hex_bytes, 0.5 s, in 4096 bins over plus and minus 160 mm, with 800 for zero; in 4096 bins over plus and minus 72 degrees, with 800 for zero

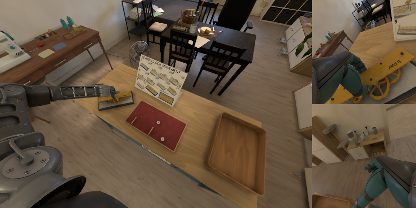R 503 494 -317, 26 57 78, 83 29 -49, 96, tips 15 -12 123, 21 106 124, 4 106 125, -13 107 122. L -345 704 505, -3 100 -1, 26 0 -96, 42, tips 15 -22 124, 24 -79 126, 7 -79 125, -10 -43 56. Base. Head 36 59. Camera 786, 0 85 52, 100 0 0

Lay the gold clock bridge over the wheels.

8008008008008008000008008008008008008008008008008008008007F88117E1800800800B6C814805802800800800800800800800800800800800800800800
